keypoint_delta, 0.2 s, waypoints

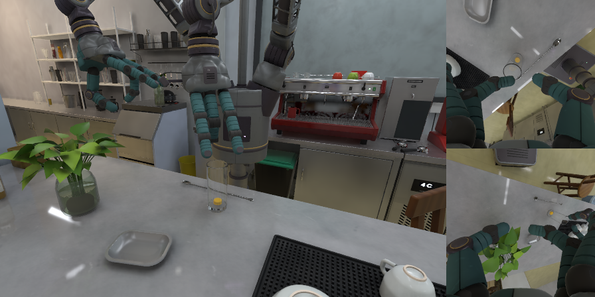R -356 114 788, 36 93 -8, 91 -37 -18, 45, tips 0 -42 217, 37 164 207, 0 31 210, -37 164 207. L -41 194 624, 5 100 -6, -26 7 96, 42, tips 0 44 221, 37 -164 207, 0 -26 211, -37 -164 207. Camera 1362, 0 33 94, 100 -1 0

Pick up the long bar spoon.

R492500510518496497501498500t500507494i500500500m500498500r500500500 L484515511509498488492500513t500490488i500500500m500505500r500500500
